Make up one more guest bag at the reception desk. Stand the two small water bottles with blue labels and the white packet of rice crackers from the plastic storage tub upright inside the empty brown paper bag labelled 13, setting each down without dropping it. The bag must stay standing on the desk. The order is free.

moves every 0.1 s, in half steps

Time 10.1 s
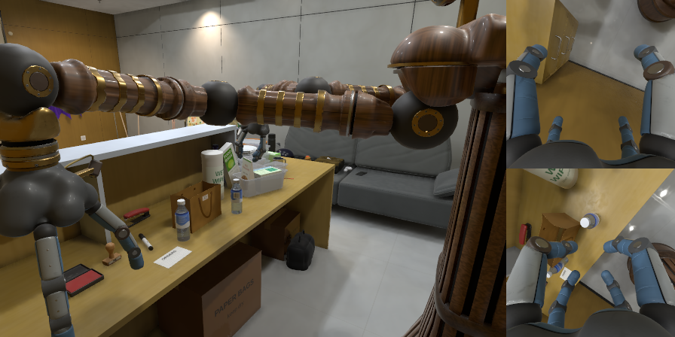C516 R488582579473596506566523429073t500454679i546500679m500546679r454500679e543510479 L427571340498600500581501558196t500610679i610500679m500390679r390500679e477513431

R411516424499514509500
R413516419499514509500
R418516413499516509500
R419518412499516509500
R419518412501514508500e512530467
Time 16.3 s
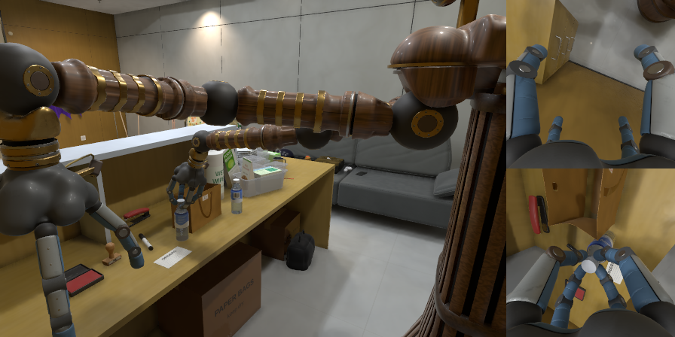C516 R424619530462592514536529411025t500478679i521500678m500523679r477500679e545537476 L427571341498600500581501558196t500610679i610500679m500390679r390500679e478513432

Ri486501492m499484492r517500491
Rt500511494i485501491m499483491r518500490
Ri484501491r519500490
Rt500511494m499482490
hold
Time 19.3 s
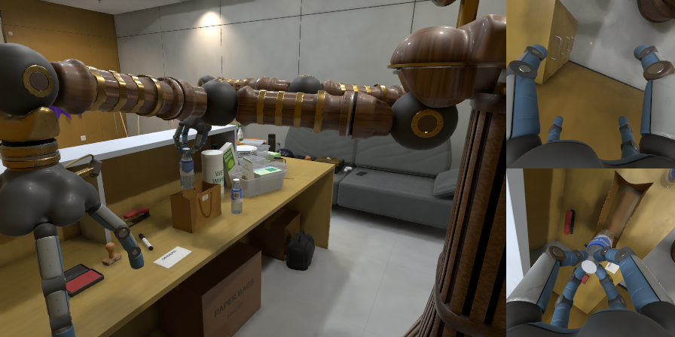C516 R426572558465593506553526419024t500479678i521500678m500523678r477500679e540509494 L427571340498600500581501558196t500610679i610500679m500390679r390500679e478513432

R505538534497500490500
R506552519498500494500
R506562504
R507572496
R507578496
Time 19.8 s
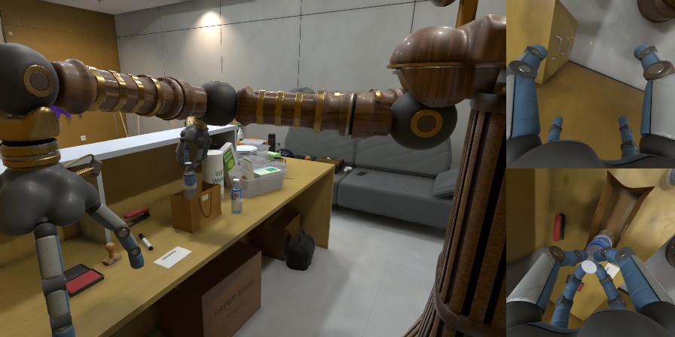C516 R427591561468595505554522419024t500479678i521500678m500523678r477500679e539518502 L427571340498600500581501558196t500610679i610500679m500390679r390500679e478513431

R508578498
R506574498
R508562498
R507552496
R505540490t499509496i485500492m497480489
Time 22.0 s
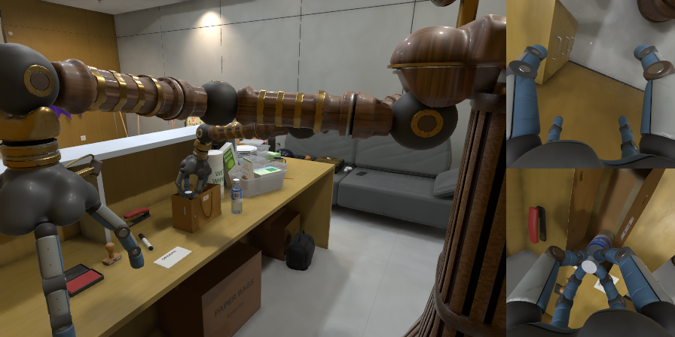C516 R427619553469595505554522419024t500479678i521500678m500522678r477500678e540534499 L427571341498600500581501558196t500610679i610500679m500390679r390500679e478513432

R504496501t500483500i519500500m500518500r483500500
Rt500478501i523500501m499522501r478500501
R504480499t500482501i520500502m499522502r480500502
R504462499t500491501i510500501m500511501r490500501
R505444503m500503501
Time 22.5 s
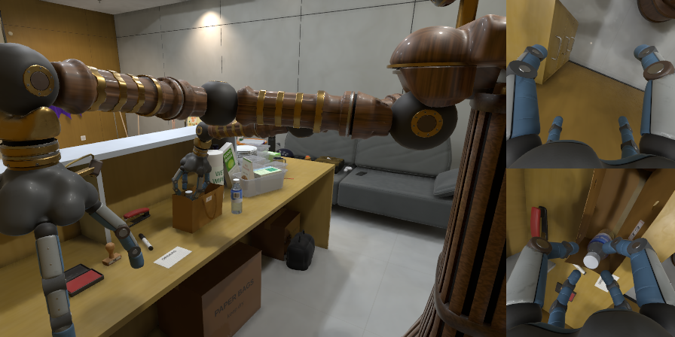C516 R427615553468595505554522419071t500455678i544500679m500546678r456500679e540532498 L427571341498600500581501558196t500610679i610500679m500390679r390500679e478513432

R508430504
R516420516
R526414534t500501500m500499500e500466506
R539424557500510500500
R553446575501524502500
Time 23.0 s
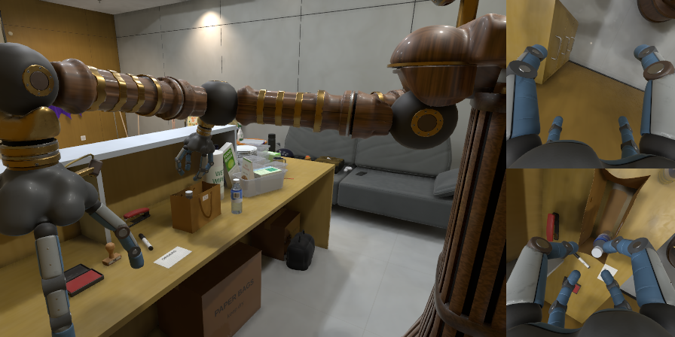C516 R432595560468595506551523417070t500455679i545500679m500545679r455500679e539521494 L427571341498600500581501558196t500610679i610500679m500390679r390500679e478513432

R562466589501530502500
R564482595503528501500
R565492599503526501500
R565494599502526499500
R567492598502526499500
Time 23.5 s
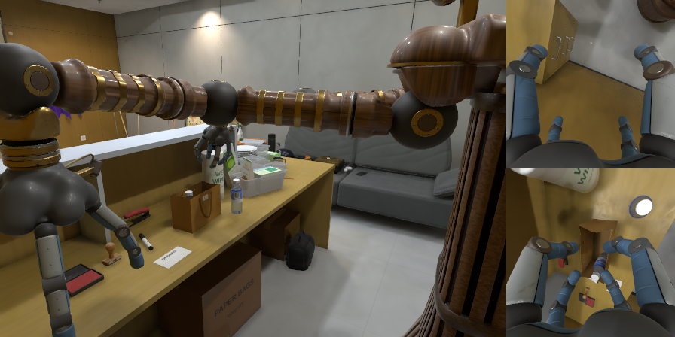C516 R449590586469594515527524407070t500456679i545500679m500545679r455500679e539519496 L427571341498600500581501558196t500610679i610500679m500390679r390500679e478513432

R567492598503526501500
R566492596503526501500
R566490596503526501500
R567492598503526501500
R567492598503526501500
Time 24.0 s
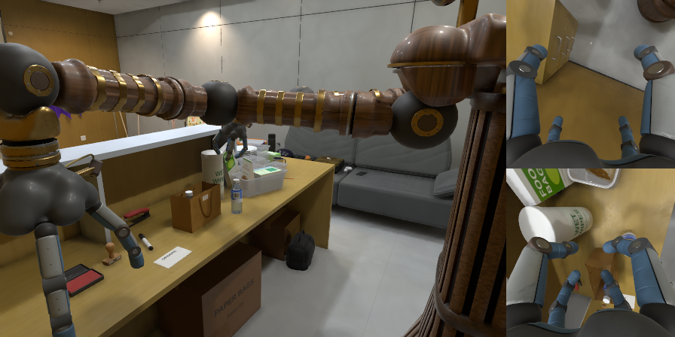C516 R466588614473593524503526403070t500456679i545500679m500545679r455500679e538518506 L427571341498600500581501558196t500610679i610500679m500390679r390500679e478513432

R566492596503524501500
R564492595503524501500
R561492592503526501500
R557494585501528502500
R549498575501526502500
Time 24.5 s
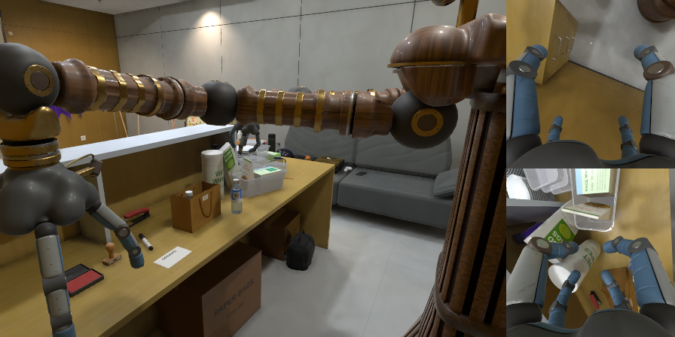C516 R483586640479593531479527406070t500456679i545500679m500545679r455500679e539518521 L427571341498600500581501558196t500610679i610500679m500390679r390500679e478513431

R542502566503522501500
R535508556503514501500
R526514548
R519520538
R510524526
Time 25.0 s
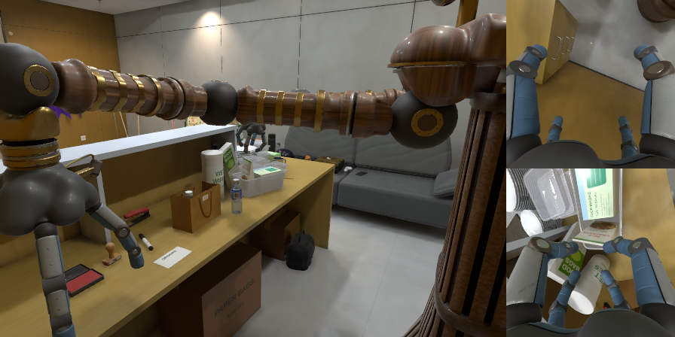C516 R491589655482592534468527409070t500456679i545500679m500545679r455500679e541521533 L427571341498600500581501558196t500610679i610500679m500390679r390500679e477513431

R505518515
hold
hold
R503500501m500499500
R500514513t500506500i494500500m500493500r506500500
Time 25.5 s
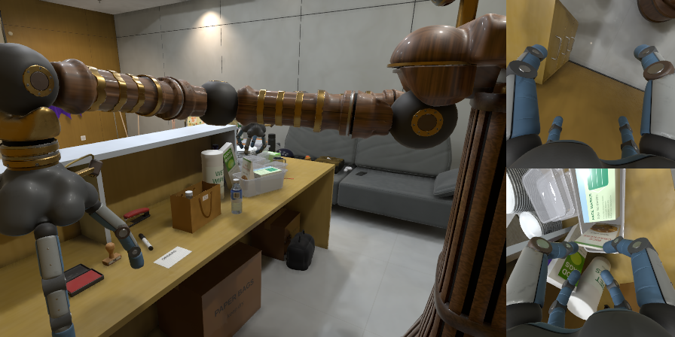C516 R491592657482592534468528409070t500456679i545500679m500545679r455500679e542522535 L427571340498600500581501558196t500610679i610500679m500390679r390500679e477513431

R498532526500502500500t500511500i489500500m500488500r511500500
R496550533t500511500i489500500m500489500r512500500
R495558531500502500500t500505500i495500500m500494500r505500500
R498556520t500501500m500498499
R501552508t500504498i495500498m500494497r505500498
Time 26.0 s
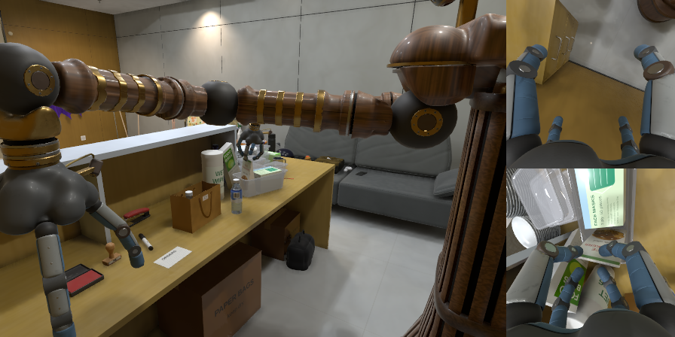C516 R489606665483592534467528410047t500467679i535500679m500533679r466500679e545530545 L427571341498600500581501558196t500610679i610500679m500390679r390500679e477513431

R503542501t500501500i498500500m500499500r502500500
R504532499t500502499i496500499m500496499r504500499
R504516499501500502500t500506498i491500497m500491497r509500497
Rt500499501i500500501m500501501r499500501
Rm500504502
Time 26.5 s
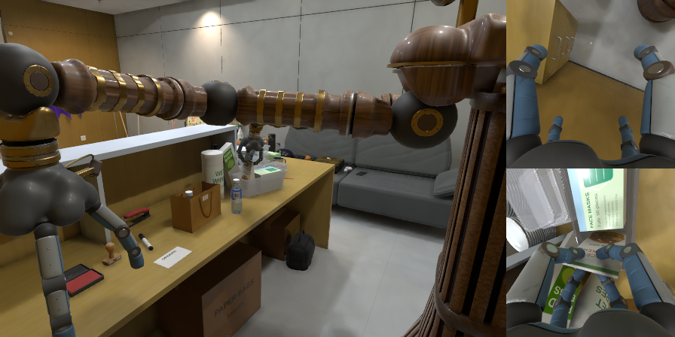C516 R489613665482592535467528410035t500472677i528500677m500526677r473500677e546534546 L427571341498600500581501558196t500610679i610500679m500390679r390500679e477513431

hold
Rm500503501
Rt500498500i503500500m500503500r497500500
Rt500492500i508500500m500508500r492500500
Rt500493500
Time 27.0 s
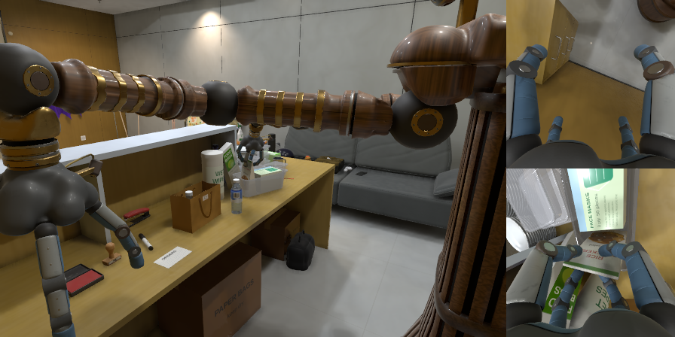C516 R489613665482592535467528410054t500463679i536500679m500536679r463500679e546534546 L427571341498600500581501558196t500610679i610500679m500390679r390500679e477513431

hold
hold
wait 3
Rt500506500i495500500m500494500r506500500
hold
Rt500506500i495500500m500494500r506500500
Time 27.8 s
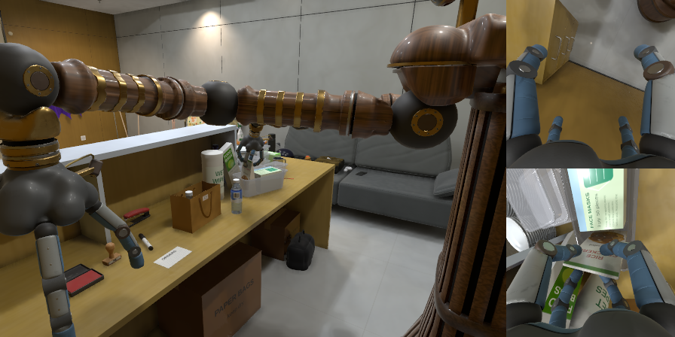C516 R489613665482592535467528410051t500465679i536500679m500536679r464500679e546534546 L427571341498600500581501558196t500610679i610500679m500390679r390500679e477513431

Rt500506500i495500500m500494500r506500500
Rt500505500i495500500m500494500r506500500
Rt500506500i495500500m500494500r506500500
Rt500505500i494500500m500494500r506500500
Rt500505500i494500500m500494500r506500500
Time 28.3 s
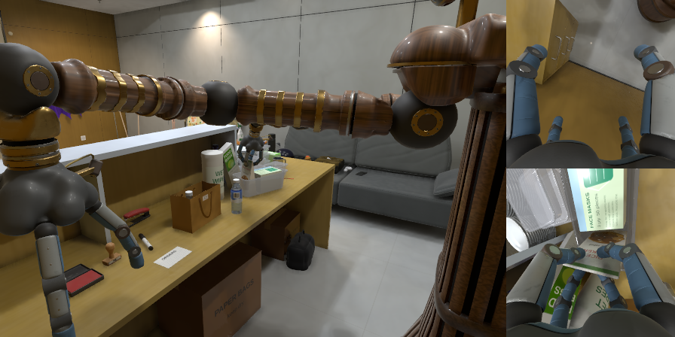C516 R489613665482592535467528410035t500474679i529500679m500528680r472500679e546534546 L427571341498600500581501558196t500610679i610500679m500390679r390500679e477513431

Rt500506500i494500500m500493500r506500500
Rt500506499i494500499m500493499r506500499
Rt500506499i494500499m500493499r506500499
Rt500505500i499500500m500498499r506500500
Rt500501499i497501498m501495497r504499498
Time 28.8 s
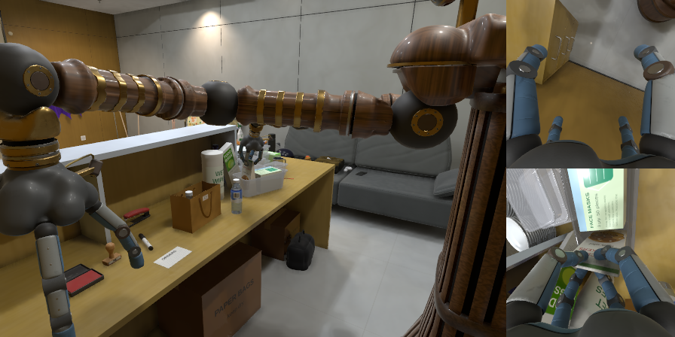C516 R489613665482592535467528410021t500481679i523499679m499521680r479501680e546534546 L427571341498600500581501558196t500610679i610500679m500390679r390500679e477513431

Rt500502498i495501497m501494496r505499497
hold
Ri496501499m501496499r503499498
Rm502497499
hold
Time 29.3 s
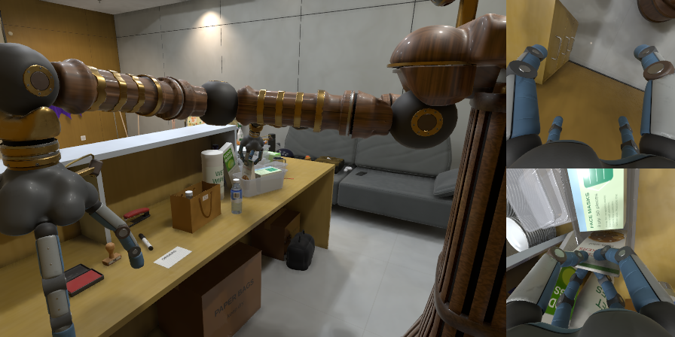C516 R489613665482592535467528410020t500481678i522499679m499520679r480501678e546534546 L427571341498600500581501558196t500610679i610500679m500390679r390500679e477513431

hold
R503476501
R503454501500498500500r503498499
R504432499500496500500
R506416498500496500500e497468505
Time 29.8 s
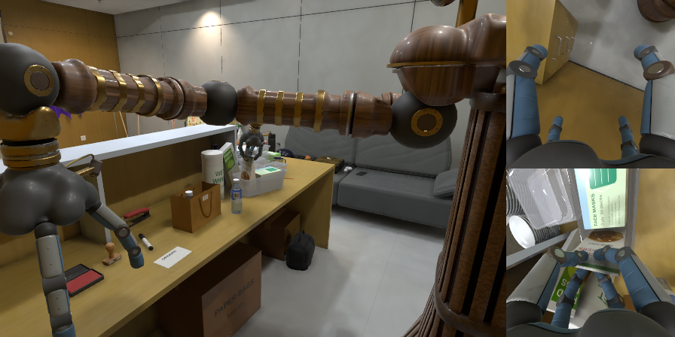C516 R489605665482592535468528409020t500481678i522499679m499520679r480501679e545529545 L427571341498600500581501558196t500610679i610500679m500390679r390500679e477513431

R504400501500496500500
R504394501500494500500i496502498r502497499
R503390497500494500500 L503496501
R498396488500492500500
R493414477500486500500
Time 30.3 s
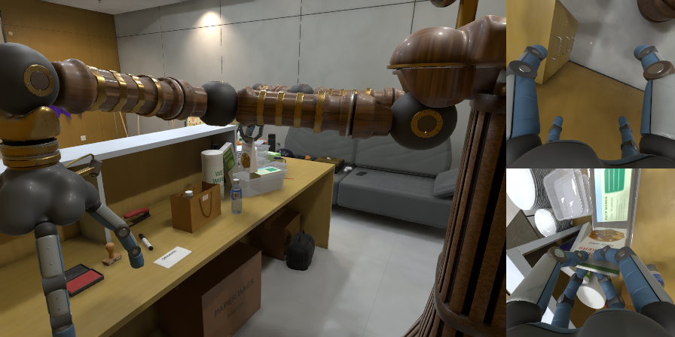C516 R489576663480592534474528408020t500481678i522499679m499520679r480501679e544514543 L427571341498600500581501558196t500610679i610500679m500390679r390500679e477513431

R489436466500478500500
R489458457498468501500
R487472454498458501500
R484482449500452500500
R480488443500450500500
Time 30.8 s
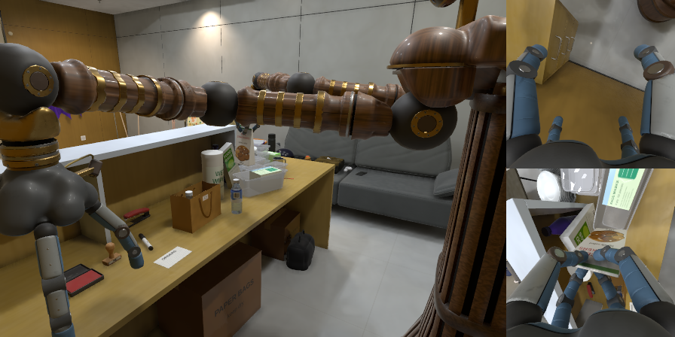C516 R484565651470592525506528404020t500481678i521499679m499520679r480501679e543505536 L427571341498600500581501558196t500610679i610500679m500390679r390500679e477513431

R477492434500450500500
R475492435500450500500
R472494433497450499500
R473496435497452499500
R474496437500452500500
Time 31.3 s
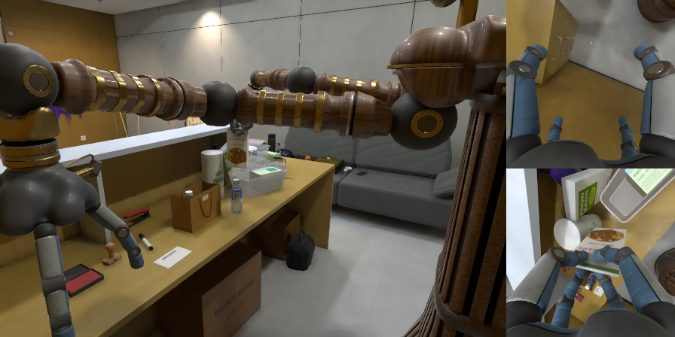C516 R475564632462592508550528418020t500481678i521499679m499520679r480501679e542501529 L427571341498600500581501558196t500610679i610500679m500390679r390500679e477513431

R471496436500452500500
R468498433501450502500e498508501
R465498431501450502500
R463500430503452503500
R461500431504452505500
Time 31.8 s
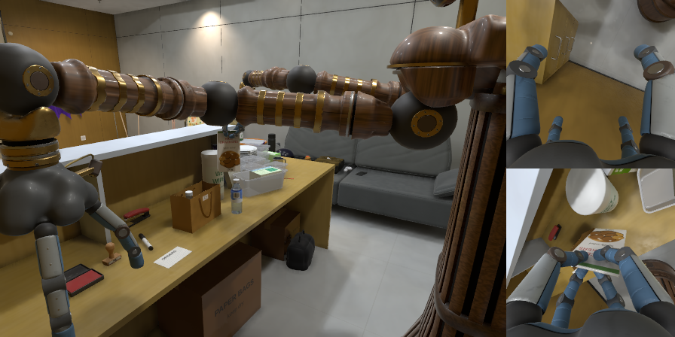C516 R465564613461592492582530451020t500481678i521499679m499520679r480500679e541500526 L427571341498600500581501558196t500610679i610500679m500390679r390500679e477513431

R460500427504452505500
R460500429505452503500
R461500431505452503500
R460502435504454505500
R465502442502460506500
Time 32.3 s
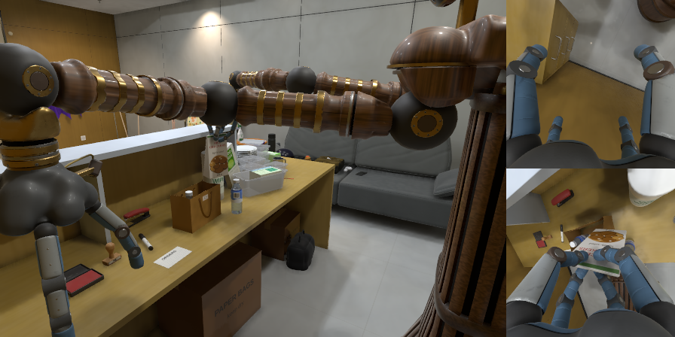C516 R453565592466591479594534494020t500481678i521499679m499520679r480500679e541502524 L427571341498600500581501558196t500610679i610500679m500390679r390500679e477513431

R469500449501464504500
R473498456503470503500
R480500462503476503500
R484500469501480504500
R489500478501484502500
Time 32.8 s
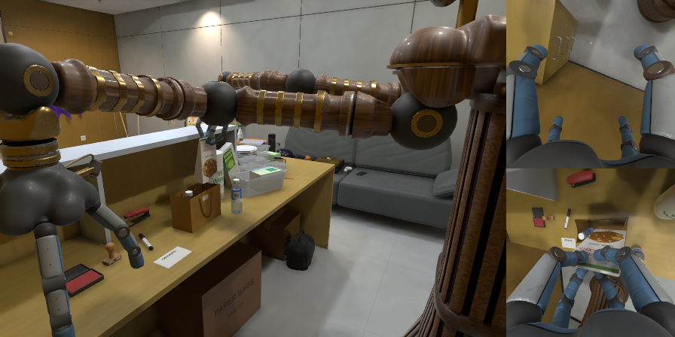C516 R445566580470591472591536521020t500481678i521499679m499520679r480500679e541504526 L427571341498600500581501558196t500610679i610500679m500390679r390500679e478513431

R496498489
R503498497
R506498500499500503500
hold
R504496501
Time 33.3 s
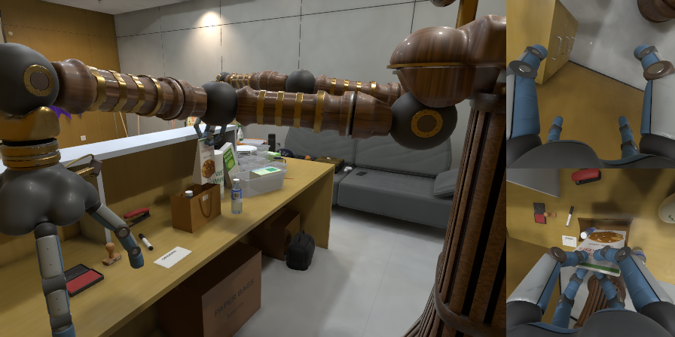C516 R444566579471591471590537524020t500481678i521499679m499520679r480500679e541504527 L427571341498600500581501558196t500610679i610500679m500390679r390500679e478513431

R502498499
R494510489502502499500
R488526481504504501500
R490542482
R496552489503502501500
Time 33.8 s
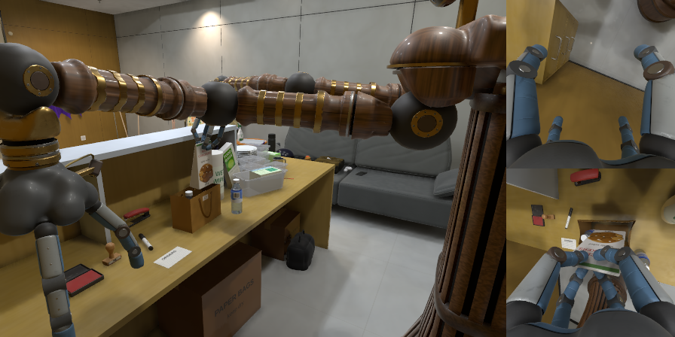C516 R441572576470592473590536523020t500481678i521499679m499520679r480500679e540507524 L427571341498600500581501558196t500610679i610500679m500390679r390500679e478513431

R503568497
R506578500
R507580502
R506578500
R506572500
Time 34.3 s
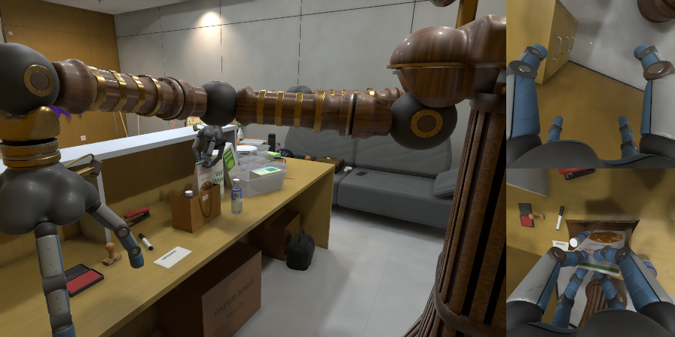C516 R441594575470592474590536523020t500481678i521499679m499520679r480500679e539518523 L427571341498600500581501558196t500610679i610500679m500390679r390500679e478513432

R506562500
R511548501
R516538503
R521530508
R528522510
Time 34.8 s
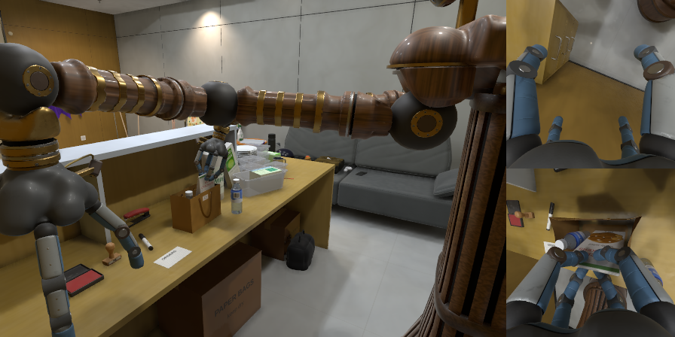C516 R443608576470592474590536523020t500481678i521499679m499520679r480500679e539525523 L427571341498600500581501558196t500610679i610500679m500390679r390500679e478513431

R526516510
R521512508
R514512504
R509512501
hold
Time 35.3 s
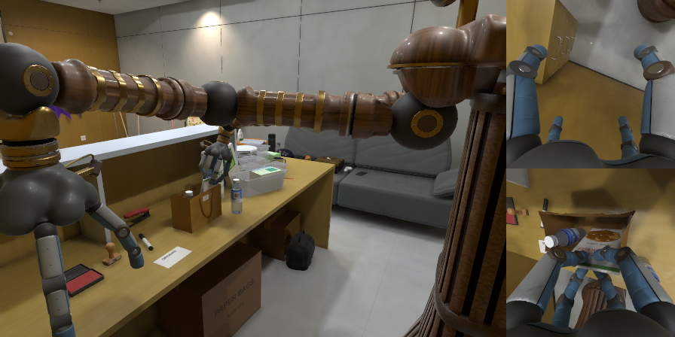C516 R447612578470592474590536523020t500481678i521499678m499520679r480500679e539527521 L427571341498600500581501558196t500610679i610500679m500390679r390500679e478513431

Ri497503498m503497498r503497498
hold
hold
hold
hold
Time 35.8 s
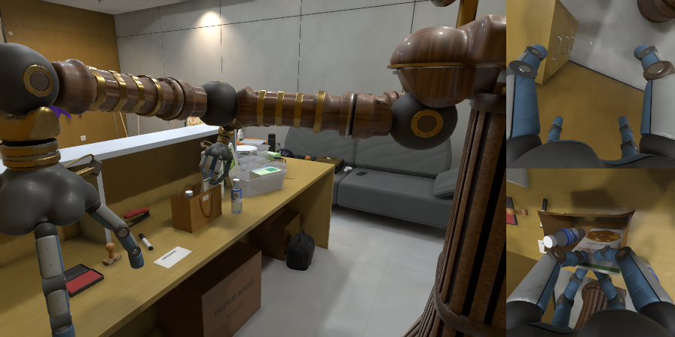C516 R447612578470592474590536523020t500481678i521499678m499520678r480500678e539527521 L427571341498600500581501558196t500610679i610500679m500390679r390500679e478513431

hold
Ri499501499m502498499r502499499
Rt500501500i499500500m500499500r501500500
R503494501t500499500i501500500m500501500r499500500
R503490501t500498500i502500500m500502500r498499500
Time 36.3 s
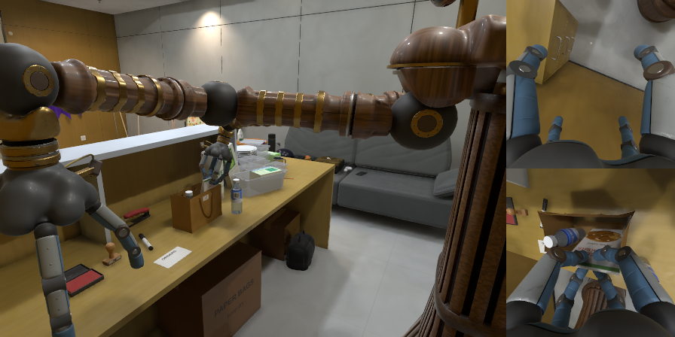C516 R447612578470592474590536523021t500480679i522499678m498521679r479501679e539527521 L427571341498600500581501558196t500610679i610500679m500390679r390500679e478513431

R504474501t500497500i503501500m501502500r498499500
R506454498t500497500i503500500m501503500r497500500
R509436501t500492500i508500500m501508500r492500500
R516426503500502500500t500487500i513501500m501513500r487500500
R530434507498508501500t500484500i517501500m501517500r483500500
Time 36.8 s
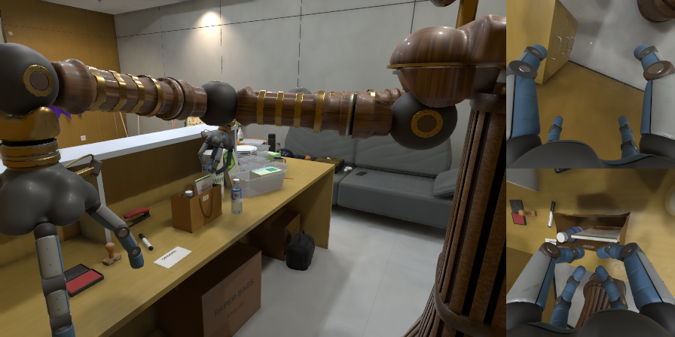C516 R449597579469592474590537522043t500468679i532500678m500531678r469500678e539519518 L427571341498600500581501558196t500610679i610500679m500390679r390500679e478513431

R540448508498518501500t500483500i518501501m500518500r482500500
R544468511499534503500i511500501m500513501
R541484510497546505500r493500501e499492444
R549494509497552505500
R557498513497554505500m500501500
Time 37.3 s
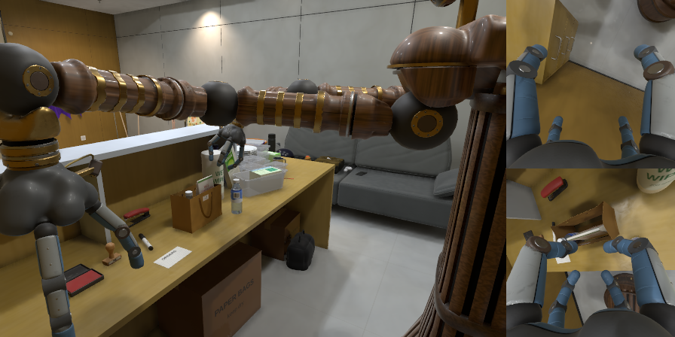C516 R461591582457589487590541485073t500454679i546500679m500546679r454500679e539512501 L427571341498600500581501558196t500610679i610500679m500390679r390500679e478513431

R564502515497556505500
R566506517497556503500
R562506516497556503500
R555506514497556505500
R545508511497554505500
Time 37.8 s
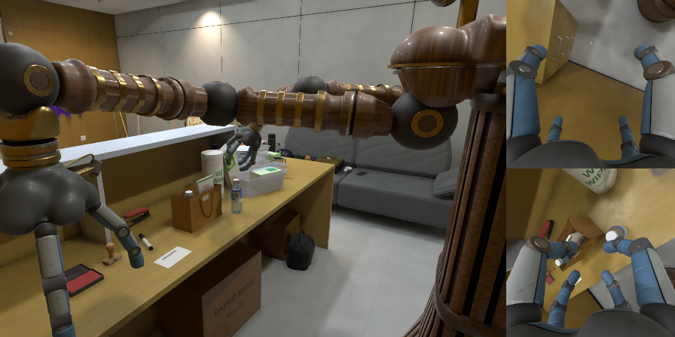C516 R477592587451587509566544439073t500454679i546500679m500546679r454500679e542510484 L427571341498600500581501558196t500610679i610500679m500390679r390500679e478513432

R534508508497550503500
R527506506499544503500
R523508507499538503500
R528520514501522502500
R530530522
